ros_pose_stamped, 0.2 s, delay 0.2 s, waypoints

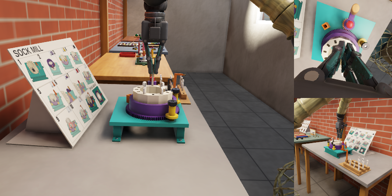R 663 -70 194, 0 0 -100, -100 -4 0, 5. Base. Camera 657 751 346, 3 -95 -30, -100 -4 3
pose: {position: {x: 0.6634, y: -0.0700, z: 0.1939}, orientation: {x: 0.722, y: -0.692, z: -0.003, w: 0.000}}
gripper: {position: 0.0049}
base: {forward: 0.0000, left: 0.0000, turn_left: 0.000}

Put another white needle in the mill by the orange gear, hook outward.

pose: {position: {x: 0.6635, y: -0.0702, z: 0.1657}, orientation: {x: 0.717, y: -0.697, z: 0.001, w: 0.002}}
gripper: {position: 0.0000}
base: {forward: -0.0002, left: 0.0000, turn_left: 0.001}
